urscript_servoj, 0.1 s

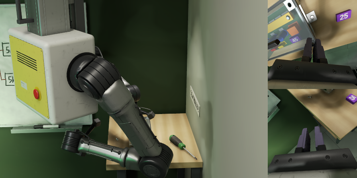R joints 31 13 -119 126 -39 -98 -81, 179 59 69, 75 42 -51, 36 -91 -22, 15. L joints 72 27 -109 114 64 -74 -158, 375 68 68, 0 0 -100, -95 -32 0, 8. Torso joints 456. Base. Camera -624 -1296 884, 56 75 -34, 80 -61 -2
servoj([0.5436, 0.2308, -2.0718, 2.1942, -0.6775, -1.7043, -1.4077]) # right
rq_move(213) # right
servoj([1.2565, 0.4669, -1.8939, 1.9889, 1.1103, -1.2844, -2.7540]) # left
rq_move(234) # left
set_torso([0.456])
set_base([0.000, 0.000, 0.0000])

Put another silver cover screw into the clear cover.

servoj([0.5439, 0.2328, -2.0728, 2.1961, -0.6780, -1.7048, -1.4079]) # right
servoj([1.2612, 0.4585, -1.8996, 1.9866, 1.1135, -1.2816, -2.7881]) # left
rq_move(254) # left
set_base([0.000, 0.000, 0.0002])
